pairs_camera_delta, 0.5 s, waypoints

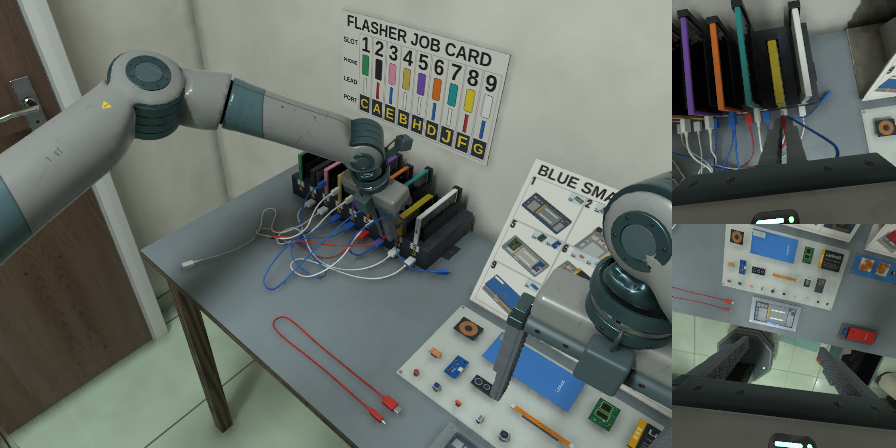R 229 199 488, 1 77 64, 77 40 -50, 128. L 108 16 1020, 25 56 79, 72 44 -54, 8. Base. Camera 756, -1 -77 -64

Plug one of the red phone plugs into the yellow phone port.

R: position x=+0 y=+0 z=+0 rotation rx=-0.1 ry=+0.0 rz=+0.0 | L: position x=+0 y=+0 z=+0 grip=-8 | base forward=+0 left=+0 turn_left=+0.0
